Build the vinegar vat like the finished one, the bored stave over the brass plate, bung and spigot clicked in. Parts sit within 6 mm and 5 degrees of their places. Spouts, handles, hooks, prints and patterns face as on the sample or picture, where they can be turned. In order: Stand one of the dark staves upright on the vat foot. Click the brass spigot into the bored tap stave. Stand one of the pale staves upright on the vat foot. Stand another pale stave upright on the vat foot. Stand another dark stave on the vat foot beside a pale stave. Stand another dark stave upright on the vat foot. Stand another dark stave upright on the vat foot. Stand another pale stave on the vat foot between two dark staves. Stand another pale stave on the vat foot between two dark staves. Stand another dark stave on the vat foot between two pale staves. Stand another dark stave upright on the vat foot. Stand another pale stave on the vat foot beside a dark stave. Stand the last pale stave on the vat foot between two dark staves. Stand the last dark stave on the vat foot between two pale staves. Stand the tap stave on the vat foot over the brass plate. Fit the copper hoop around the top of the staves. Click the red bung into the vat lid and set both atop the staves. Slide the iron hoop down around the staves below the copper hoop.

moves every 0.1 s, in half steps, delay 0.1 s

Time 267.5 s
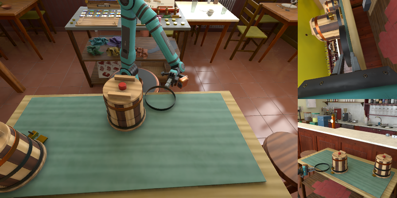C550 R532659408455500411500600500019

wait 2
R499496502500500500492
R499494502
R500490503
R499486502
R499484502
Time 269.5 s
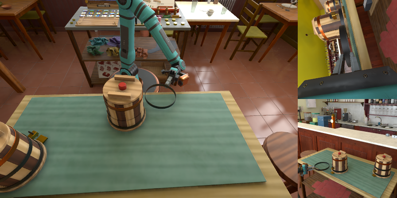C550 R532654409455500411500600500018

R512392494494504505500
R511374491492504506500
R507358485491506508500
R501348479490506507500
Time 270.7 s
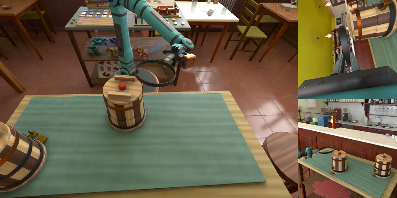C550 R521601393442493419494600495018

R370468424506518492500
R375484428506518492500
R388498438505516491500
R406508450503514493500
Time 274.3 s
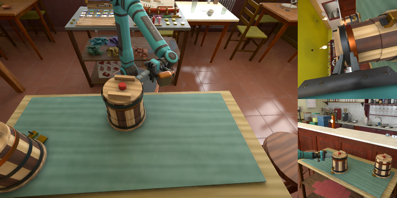C550 R490614374430503428502600502018

R498512504
R498512504
R499510503
R498510501
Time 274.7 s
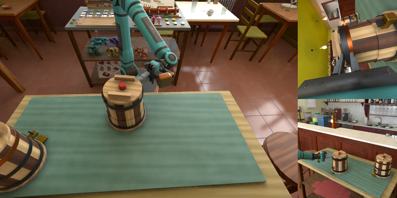C550 R490617374430503428502600502018

R498510501
R498512501
R499512503
R499512503
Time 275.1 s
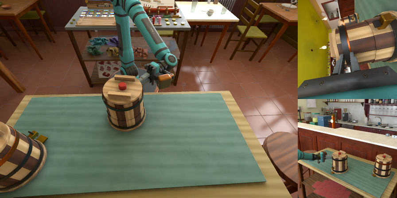C550 R490619374430503428502600502018

R499510503
R499510503
R499510503
R499512503
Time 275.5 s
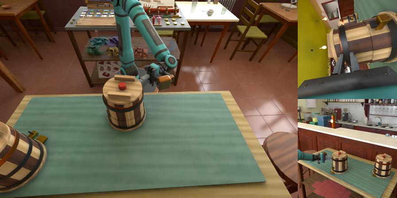C550 R490621374430502428501600502018

R499512503
R498512501502500499500
R498512501
R497512502
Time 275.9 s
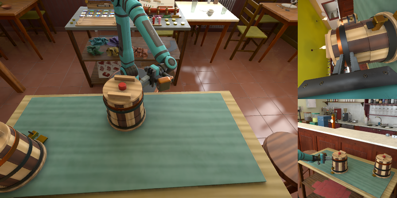C550 R490623374430502428501600502018

R499512503502500499500
R499512503
R499512503502500499500
R499512503
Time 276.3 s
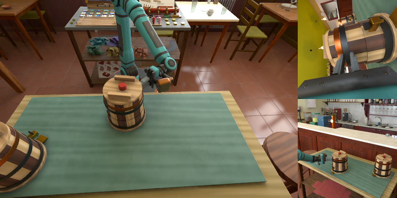C550 R490625374430504428502600503018

R499512503501500497500
R499512503501500497500
R498512501
R497512502502500499500
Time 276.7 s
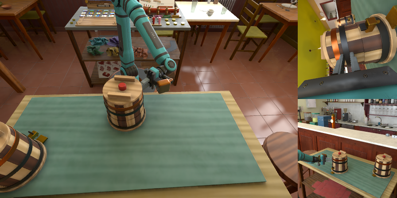C550 R490627374430504428502600504018

R497512502502500499500
R498512504
R500510503502500499500
R500508503
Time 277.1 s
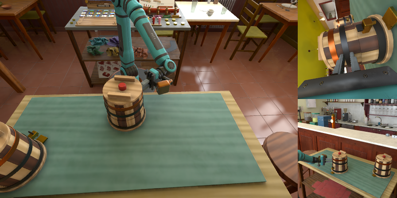C550 R490630374431506428503600504018

hold
hold
hold
hold
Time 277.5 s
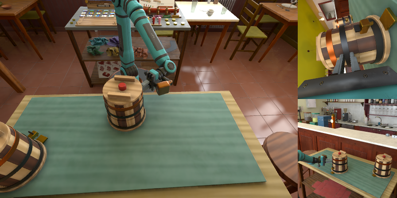C550 R490631374431506428504600505018

R498498501
R498504501
R500508503
R499514503499500498500
R500516503
R500516503
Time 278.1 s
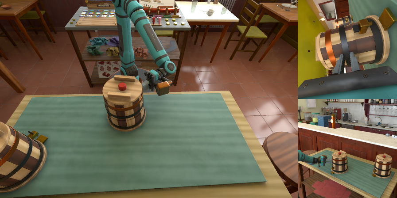C550 R490632374430505428504600504018

R500514503503500497510
R499512501504500498505
hold
hold
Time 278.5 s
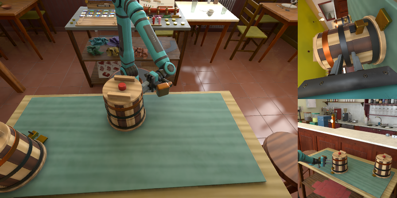C550 R490634374431506428504600504028

R500500503506500495500
R501500504512500487500
R501502504520500480500
R501504504526500475500
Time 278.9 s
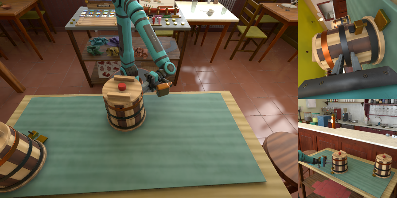C550 R490634374431509429506600507023

R501506504524500475500
R500510503
R500512503
R500514503
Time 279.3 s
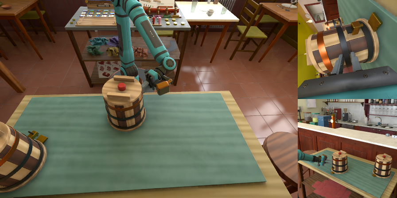C550 R490636374433525431518597518023

R499514501
R497514503
R497512503
hold
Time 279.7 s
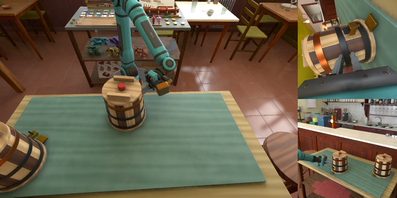C550 R490638375433527431519596519024

hold
hold
R499500501
R500494503
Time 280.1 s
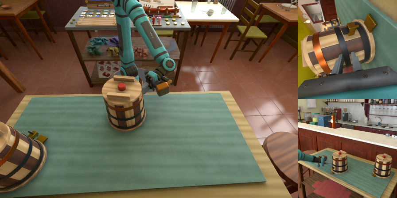C550 R490638375433526431519596519024

R506490509
R513488516
R518486521
R519486523
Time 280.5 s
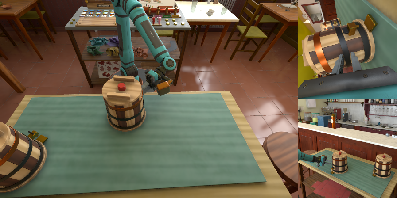C550 R491637376433527431519596519023

R517490520
R513494516
hold
hold
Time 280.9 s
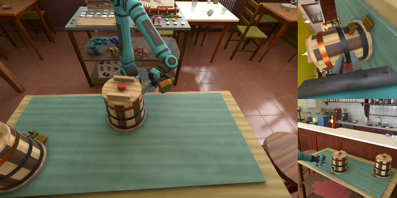C550 R494636378433527431519596520023

hold
hold
R503492509
R508488514
R518478524
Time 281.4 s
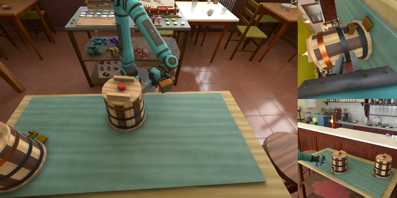C550 R495636379433527431519596520023

R529472533500500500540
R542460546500500500540
R552452556500500500540
R558444566500500500540
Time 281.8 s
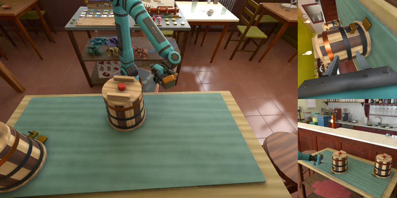C550 R499632383433527431519596520061

R561442569500500500540
R558446563500500500520
R549454553
R535466539
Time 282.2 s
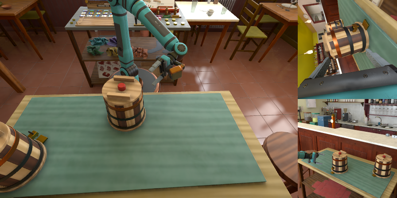C550 R507625392433527431519596520110

R521478527
R511488517
hold
R501496504
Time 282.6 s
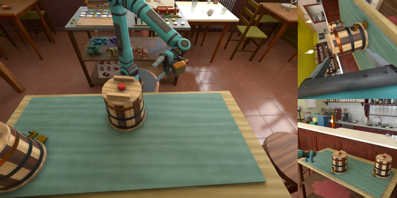C550 R512621397433528431519596520110

hold
hold
hold
hold
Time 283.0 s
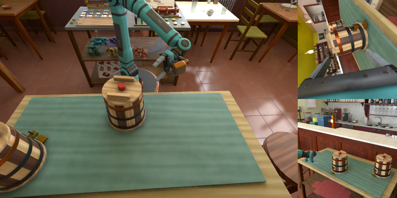C550 R512621397433527431519596520110

hold
hold
hold
hold
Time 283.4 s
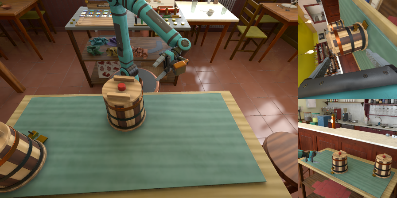C550 R512621397433527431519596520110

done
